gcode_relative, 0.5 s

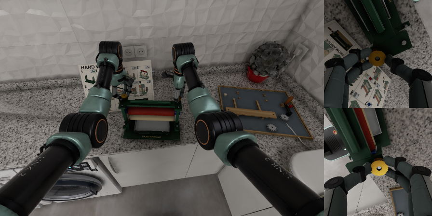R 659 -77 233, -1 -1 -100, 95 -31 0, 18, tips 0 -18 144, 12 17 146, -12 18 146. L 671 194 234, 0 0 -100, -83 55 0, 19, tips 0 19 145, 12 -18 146, -12 -16 146. Base. Head 0 49. Camera 135 2 757, 66 0 -75, 0 -100 0

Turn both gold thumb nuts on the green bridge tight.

T1 G91 G1 X0.0 Y1.0 Z-0.3 A-0.1 B0.0 C-10.8 S3.3
T2 G91 G1 X-0.4 Y-0.8 Z1.0 A-0.1 B-0.1 C-10.5 S3.7
